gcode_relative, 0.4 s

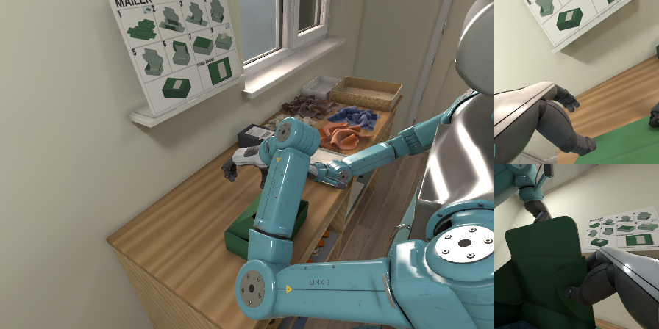R 491 -70 141, 42 83 -36, 58 5 81, 6, tips 15 34 124, 21 56 126, 4 55 125. L 503 57 237, 18 -13 -97, -97 -21 -15, 66, tips 15 -6 124, 21 -87 125, 5 -87 125. Base. Camera 167 513 686, 48 -66 -58, -83 -56 -6

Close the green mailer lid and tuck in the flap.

T1 G91 G1 X0.0 Y0.0 Z0.0 A0.0 B0.0 C0.0 S0.0
T1 M100 (thumb) 0.1 1.8 0.3
T1 M100 (index) 0.5 -1.8 -0.6
T2 G91 G1 X-16.4 Y-49.2 Z5.4 A5.8 B7.9 C6.7 S65.6
